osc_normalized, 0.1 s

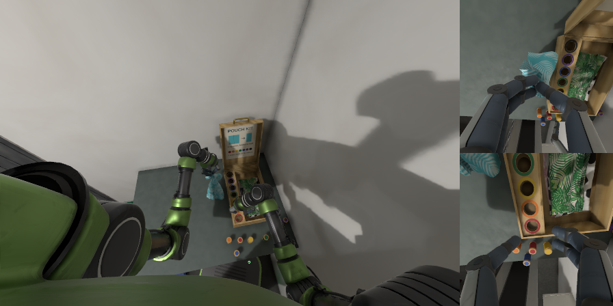R 340 5 171, 0 0 -100, 37 -93 0, 50, tips 0 -34 145, 12 33 147, -12 33 146. L 479 202 257, 0 0 -100, 37 -93 0, 0, tips 0 8 144, 12 -5 144, -12 -6 145. Base. Camera 104 16 1016, 56 12 -82, 22 -98 0

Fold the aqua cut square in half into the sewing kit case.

[-0.001, -0.038, 0.002, 0.000, 0.000, 0.000, 0.20, 0.000, 0.000, 0.000, 0.000, 0.000, 0.000, 0.000, 0.000, 0.000, -0.064, 0.003, 0.027, 0.000, 0.000, 0.000, 1.00, 0.000, 0.000, 0.000, 0.000, 0.000, 0.000, 0.000, 0.000, 0.000, 0.000, 0.000, 0.000]
